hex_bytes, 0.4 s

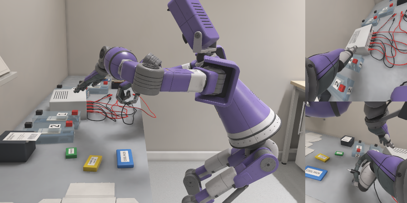R -95 375 1258, 2 91 -41, -100 0 -5, 0, tips 18 35 106, 21 56 108, 7 45 63, -10 43 55. L -236 362 1311, 3 100 -2, 82 -3 -58, 30, tips 56 -104 75, 27 -144 97, 4 -153 102, -18 -145 98. Base. Camera 518, 1 27 96, 100 -4 0

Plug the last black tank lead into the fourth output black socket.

800800800800800800FFF800800800800800800800800800800800800800800800800800800B0A80080080080080080080080080080080080098E501706
